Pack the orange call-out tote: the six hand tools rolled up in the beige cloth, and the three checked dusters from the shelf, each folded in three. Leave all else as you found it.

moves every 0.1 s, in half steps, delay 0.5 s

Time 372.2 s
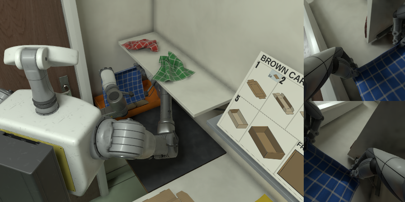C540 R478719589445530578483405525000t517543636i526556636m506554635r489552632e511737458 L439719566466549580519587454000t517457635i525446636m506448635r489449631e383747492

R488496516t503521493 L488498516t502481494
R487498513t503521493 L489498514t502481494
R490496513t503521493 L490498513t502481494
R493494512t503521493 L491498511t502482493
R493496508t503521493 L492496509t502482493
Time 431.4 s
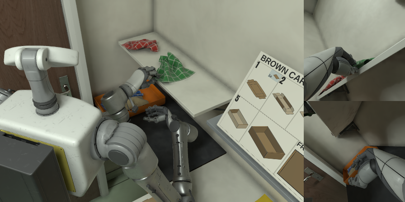C540 R493741513404521520520500598034t514526634i525575636m506576636r489576632e524752393 L502691515558550564466586463000t519445633i525431635m507432634r489434632e398742494

Lt500498500m500501500
L496498500t500498500
Lt500498500i499502500
Lt500498499
Lt500498499
Lt500498499
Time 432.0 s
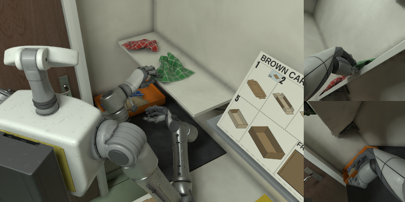C540 R493741513404521520520500598034t514526634i525575636m506576636r489576632e524752393 L501690515558550564466586463000t519446633i525431635m507430635r489434632e398742494

Lt500498499
Lt500498499
Lt500498499
Lt500498499
Lt500498500
Lt500498500
Lt500498499
Lt500498499
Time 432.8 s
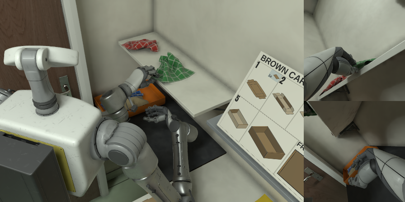C540 R493741513404521520520500598034t514526634i525575636m506576636r489576632e524752393 L501690515558550564466586463000t519446633i524431635m507431635r489435632e398742494

Lt500498499
Lt500498499
L497496498501500498500t500498499
L489492496504496498500t500498499e497496505
L480488495505492496500t500498499
L475482495507490497500
L473480495508490495500t500498500
L468478495508488495500t500498500
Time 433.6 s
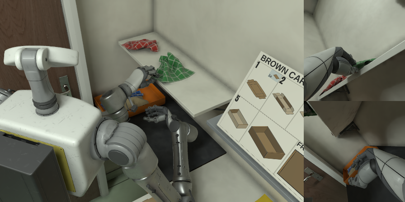C540 R493741513404521520520500598034t514526634i525575636m506576636r489576632e524752393 L501690515558550564466586463000t519446633i524431635m507431635r489435632e398742494

L467480497508488495500t500497499i500503499
L468482495509488496500t500497499
L467486497508488498500t500498499i500502499
L464486497508488498500t500498499e495500504
L463486499508486498500t500498499e494500506
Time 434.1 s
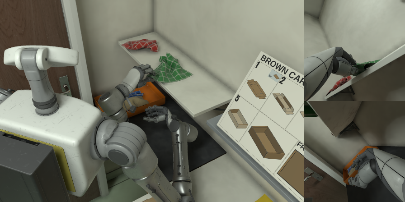C540 R493741513404521520520500598034t514526634i525575636m506576636r489576632e524752393 L496686514555545571472590465000t519446633i524431635m507431635r489435632e397742493

L461486500508486498500t500498499
L458484500507486500500t500496499i500503500
L457486502507486500500t500497499
L457488502507486500500t500498500i500502500
L457488505509488501500t500498499e481500508
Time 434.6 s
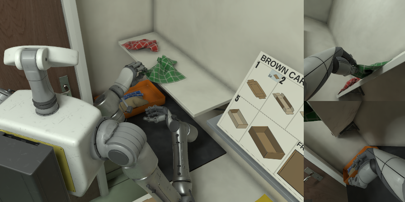C540 R493741513404521520520500598034t514526634i525575636m506576636r489576632e524752393 L487682514548537580478593470000t519445633i525431635m507431635r489435632e396743493

L459488506507488500500t500498499e482498510
L462492505507486500500t500498499i499503499r500501500e486498508
L464494506507486500500
L468494507504488500500t500497499m500501500
L472494509503490502500t500497499
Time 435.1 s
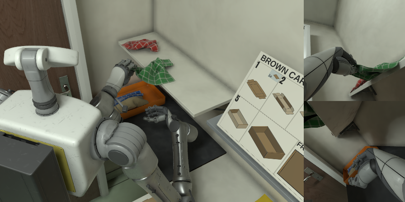C540 R493741513404521520520500598034t514526634i525575636m506576636r489576632e524752393 L477679515539532587482595473000t519446633i525431635m507431635r489435632e394744493

L475500511502490504500t500497499
L478504513500490504500t500497499
L480510514499490506500t500498499
L480516514495490509500t500498499
L480522514494490510500e491504499
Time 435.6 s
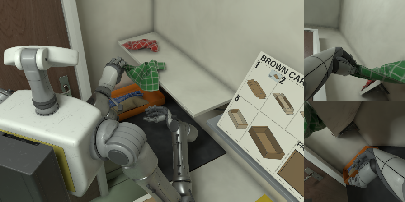C540 R493741513404521520520500598034t514526634i525575636m506576636r489576632e524752393 L466676518528526592485596477000t519446633i525431635m507432635r489436632e389744494

L481522512492490509500t500497499e491504499
L483522513492492509500t500497499
L486520512492492509500t500497499
L488516509495494509500t500497499
L491512504497496505500t500497499
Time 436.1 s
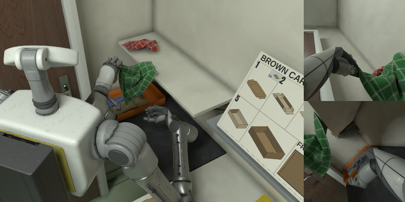C540 R493741513404521520520500598034t514526634i525575636m506576636r489576632e524752393 L461679522518529594481595474000t519446633i525432635m507432635r489436632e386745494

L493506500t500497499
L496502500t500497499
Lt500497499
Lt500497499
Lt500497499
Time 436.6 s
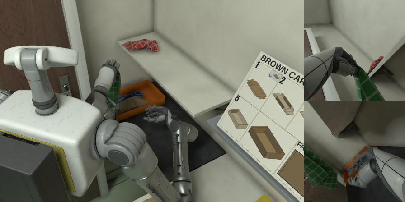C540 R493741513404521520520500598034t514526634i525575636m506576636r489576632e524752393 L457685525509536593475591467000t519446633i525431635m507432635r489436632e384746493

Lt500497499
Lt500497499
Lt500497499
Lt500497499
Lt500497499
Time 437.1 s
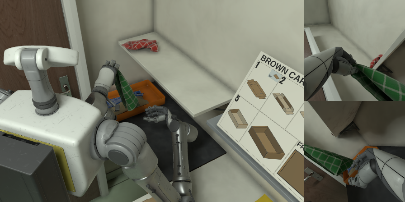C540 R493741513404521520520500598034t514526634i525575636m506576636r489576632e524752393 L457686525508536593475591467000t519446633i525431635m507432635r489436632e384746493

Lt500497499
Lt500497499
Lt500497499
Lt500497499
Lt500497499
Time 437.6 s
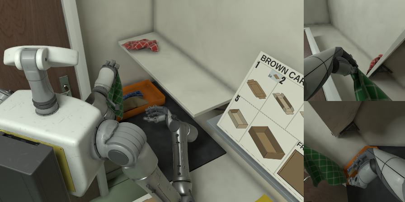C540 R493741513404521520520500598034t514526634i525575636m506576636r489576632e524752393 L457686525508536593475591467000t519446633i525431635m507432635r489436632e384746493

Lt500497499
Lt500498499
hold
hold
Lt500497499
